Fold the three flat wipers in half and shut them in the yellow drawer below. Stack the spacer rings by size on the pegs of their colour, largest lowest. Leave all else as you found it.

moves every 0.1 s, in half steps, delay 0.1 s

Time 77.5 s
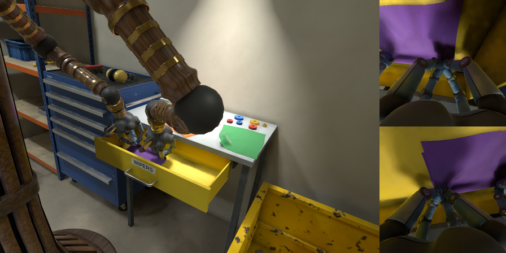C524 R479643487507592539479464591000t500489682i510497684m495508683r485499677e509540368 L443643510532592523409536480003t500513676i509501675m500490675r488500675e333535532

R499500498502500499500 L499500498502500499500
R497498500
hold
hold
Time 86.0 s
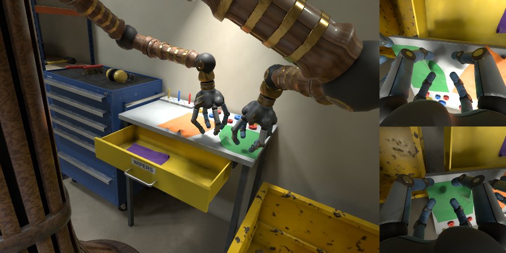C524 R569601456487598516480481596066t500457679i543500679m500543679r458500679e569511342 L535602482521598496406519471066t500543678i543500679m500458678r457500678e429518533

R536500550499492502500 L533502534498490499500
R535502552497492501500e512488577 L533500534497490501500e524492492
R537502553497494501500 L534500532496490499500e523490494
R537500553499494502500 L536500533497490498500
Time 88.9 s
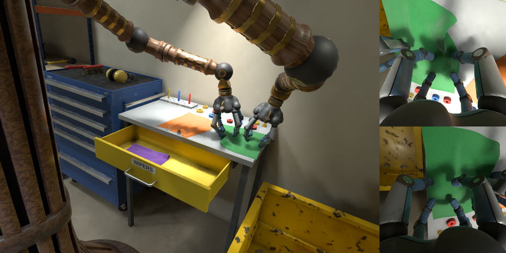C524 R587612484480597510468484593066t500457679i543500679m500543679r458500679e568511382 L557612499522597493413516452066t500543678i543500679m500458678r457500678e442519524

R497500501 L498502499
R496502499 L498504499
R496504499 L498504499
R496504499 L498504499
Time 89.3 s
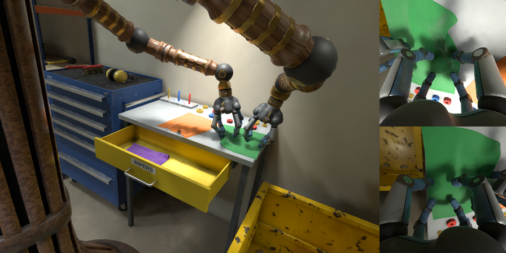C524 R587612484480597510468484593066t500457679i543500679m500543679r458500679e568511382 L558613499522597493413516452066t500543678i543500679m500458678r457500678e442519523

R494504501 L498504499
L498506499t500500501r500500501
Rr499499500
Lt500499500i496500499m500503499r503500499
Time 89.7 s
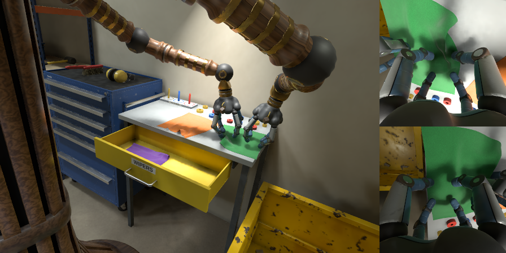C524 R587613484480598510468484593066t500457678i543500679m500543679r458500679e568512383 L558613498521597493413515452065t500543678i543500679m500458678r457500679e443519523

Lt500496499i492500498m500507498r507501498
Rt500499501 Lt500497499i494500498m500505499r505501498
Lt500498500i498500500m500502500r502500500
Lt500499500m500499501r499500501
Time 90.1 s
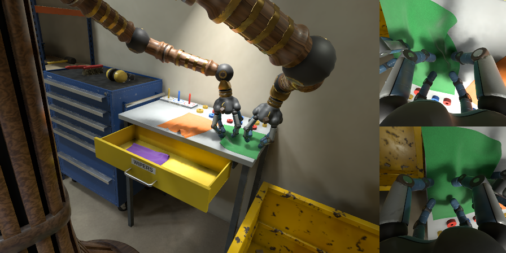C524 R587613484480598509468485593066t500458679i543500679m500543679r457500679e568512383 L557613498521598492413515452059t500541678i537500678m500462677r462500677e443519523

R496504499 Li502500501m500498501r498500501
hold
Rt500504500i495500500m500495500r504499500 L497506501t500494499i493500498m500507498r507500498
R498504499 L496506502t500486495i481500492m500519492r519500492
R498506499t500505500i495500500m500495500r505500500 L496506502t500477490i470500484m500530484r530500485
R500506500t500505500i495500500m500495500r505500500 L494506501t500479490i473500485m500527485r527500485
Rt500499500i495500500m500495500r505499500 L492504502t500487495i483500492m500517492r517500492
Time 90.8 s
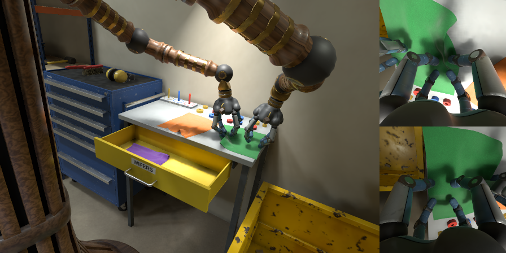C524 R587613483480598509468485593058t500461679i538500679m500538679r461501679e568512383 L557614498521597493413515452028t500527673i520500670m500479670r479500671e443520523

R498504499i495500500m500495500r505498500 L492504502t500493498i493500499m500508499r508501498
R498504499500500500500i495500500m500495500r505498500 L492506502t500494499i493499498m500508498r508499498
R499506497i495500500m500495500r505499500 L493506500t500492497i491499496m500510496r510499496
R499506497i495500500m500495500r505499500 L494508501t500491496i489499495m500511494r511499494
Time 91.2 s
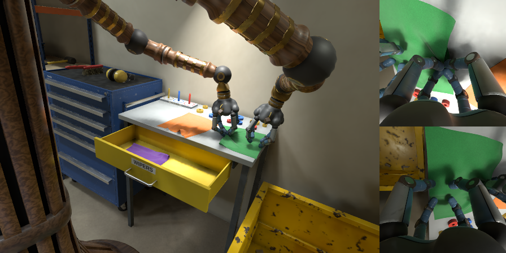C524 R588613484480598509468485594052t500462678i533500679m500533679r464501679e568512383 L556615499522597493413516452009t500518670i510501667m500490667r489501667e441521523

R498506496i495500500m500495500r500498500 L493510503t500491496m500512494r512499494
R501506496i494500500m500495500 L491510503t500490496i488500494m500513493r512500493
R501508496i494500500m500495500 L491510503i487500493m500514492r513500492
R502508497i494500500m500494500 L488510504t500490495i486501492m500515491r514500492
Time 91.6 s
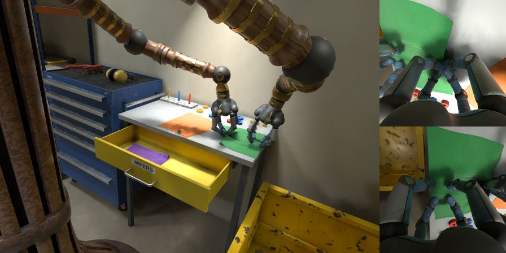C524 R589613483480598509468485594044t500463677i527500679m500527679r467502678e568512383 L556616499522597493414516452008t500516671i509499668m500489669r490500669e440521523

R502508497i494500500m500494500 L488512504t500490494m500516490r515501491
R503508495i494500500m500494500 L488512504t500489494i485501491m500517490
R505508496i494500499m500494499 L488512504
R505508496i494500499m500494499 L487512506i484502490
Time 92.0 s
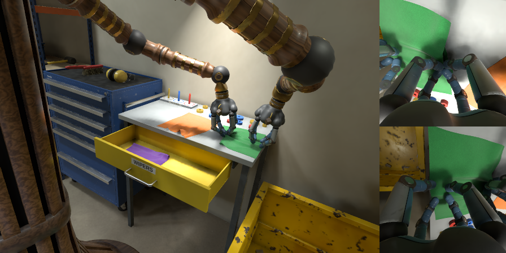C524 R589613483480598509468485594036t500464677i520500680m500520679r468503678e568512383 L555615499522597493414516452007t500515672i509498669m500488670r490499670e439522524

R505508496i494500499m500494499 L487512506t500489494m500518489r516502490
R506508494i495500500m500495500 L485512505
R506508494i495500500m500495500 L485512505i483502489m500519488
R506508494i495500500m500495500 L484514506t500488493i482502489r517502489
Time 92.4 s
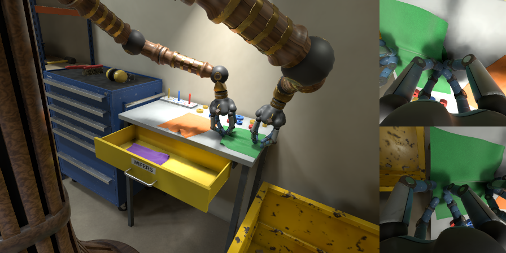C524 R590614482480598509468485594028t500466676i513500679m500514679r469503677e568512384 L554615499523597493414516452007t500514673i510498670m500488671r490498670e438522524

R506508494i494500500m500494500 L484514506
R505508496i493501501m500494500 Li482502488m500520488
Ri492501500m501492501 L489512505i481501487m500520487r518503489
R505506496i491501499m502491499 L489510505
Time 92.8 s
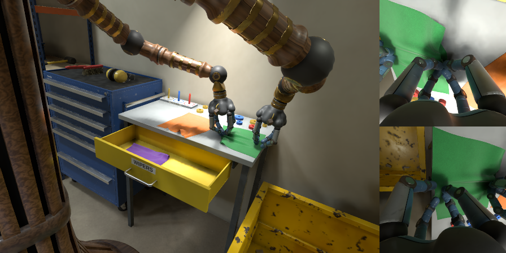C524 R591614482480598509468485594025t500466676i510499681m498511681r470504677e568512384 L552615500523597492414516452005t500513672i509499671m500488672r490497670e437523525

Rt500503500i482502489m502483488r509497497 Lt500489493m500521486
Rt500513495i467502478m502470476r522498489
Rt500520491i458504468m504462466r531498482
Ri462507473m507463473
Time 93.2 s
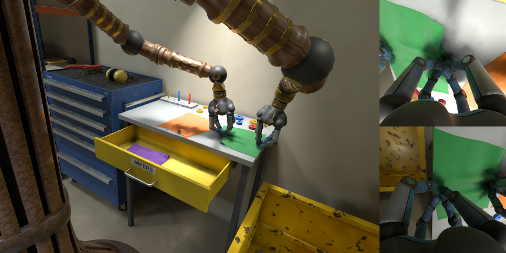C524 R591614482480597509468485594013t500471675i502493679m493504679r478501674e568512384 L552615500523597492414516452005t500513672i509500671m500488672r490497671e437523525

Rt500509496m507464477r522501488
Ri463509473m507463476
Ri462509471m507462473r521502487
Rt500510495m506462472r522503487 Lt500488493
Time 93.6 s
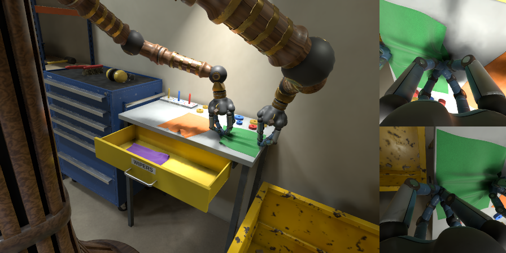C524 R592614482480598509468484594003t500478672i501491680m494501680r482497673e568512383 L552615500522597493414516452005t500513672i508501671m501489672r490497671e436523525

hold
R497504498m506462472
Rt500511494m506462471 Lr519503488
R497502498r522505486 L492510504m499522486
R497498498 L492506504i482500487
R497494498 L492502504m499522485
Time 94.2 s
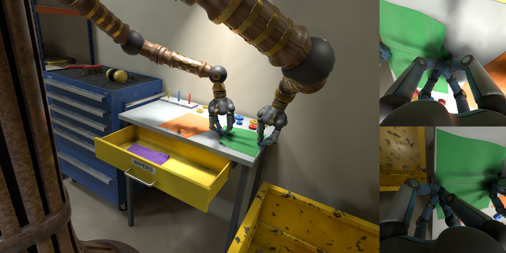C524 R591614482480598509468485594003t500478673i501490680m494500679r483495673e568512383 L552615500522597493414516452004t500513673i508501671m501488673r490497671e436523525

R497488498 L493496503i481499487
R498482499 L493488503t500487492
R496478499 L496482499m499521485
R497478498t500492506i500510500m506501501r492505506 L496480499t500492496i488499493m499514492r512502493
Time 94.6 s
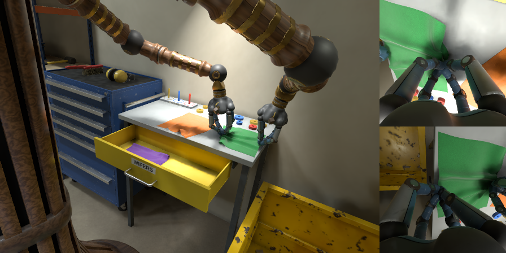C524 R591612482480598509468485594003t500478673i502490680m494500679r483495673e568511382 L551614501522597493414516452005t500513673i508501672m501489673r490498672e436522526

Rt500493506r494505506 Lt500497499i496499498m499507497r504502498
Rt500495505i502510499m505504500r495504505 L498494499t500498500i497499499m499506498r503502499
Rt500502502i500507498m504501498r501502502 Lt500497499i496498498m499507497r504502499
Rt500505500i499506497r504501500 L497498501t500496498r505501498
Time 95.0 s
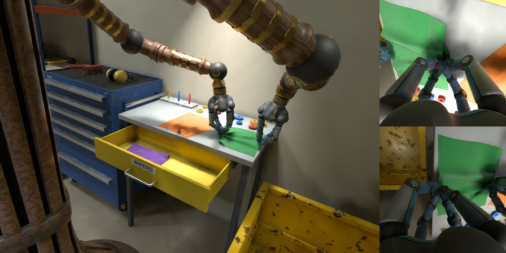C524 R592610482480598509468485594016t500471679i507495681m497507682r477500679e569511381 L551612500522597493414516452007t500515675i509502673m501488674r490499673e436521527

Rt500506500m503498497r505500500 Li495498497m499508496
R497496498t500506500r505500500 Lt500495497r506500497
Rt500505500m502497498r505500500 L496500499
Rt500506500i498503499r505500500 Li494498497m499508495
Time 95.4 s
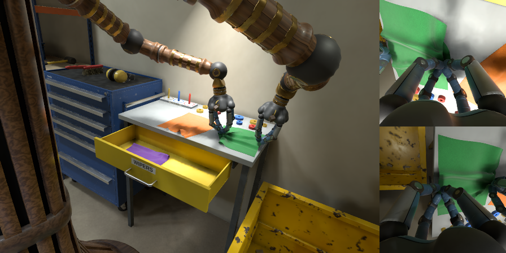C524 R592610482480598509468485594011t500479679i508497680m498509681r482500679e569510381 L551612501522597493413516452007t500515675i509502673m501488675r490500673e436521527

Rt500506500r506500500 Lt500495498
Rt500506499m501497498r507500499
Rt500502499i507502498m501507498r500500499
R493498503t500495499i513501498m500512498r493500498 Lt500495497m499509495
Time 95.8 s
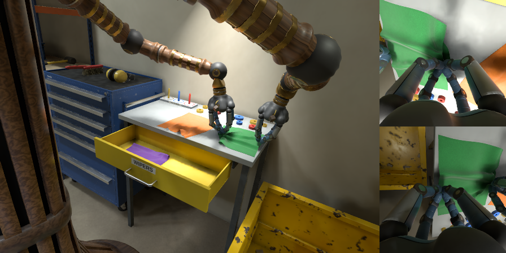C524 R592610482480598509468485594007t500484679i509498680m499511681r486499680e569510381 L551612501522597493413516452006t500514676i508501673m501488675r490500673e435521527

R489498505499502497500t500489500i522500502m500519501r487501499
R487496506t500485500i520500501m500518500r483500500 Lr507500496
R484496506499502497500t500483500i518500500m500518500r481500501
R483496508498502496500t500483500i516501499m501516499r481500501 Lr507500497
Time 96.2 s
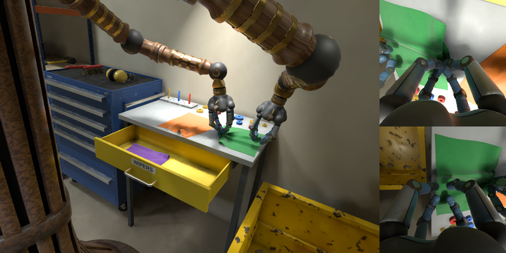C524 R590609483481598509469485594038t500471679i530499680m499529679r473500678e569511381 L551612501522597493413516452006t500514675i508501673m501488675r490500673e435521527

R482496510498502496500t500486500i514501500m501514500r484500500
R482496510499504497500i509501500
R481496507499504497500m500505500 Li493499496
R481496507498502496500 Lt500495498
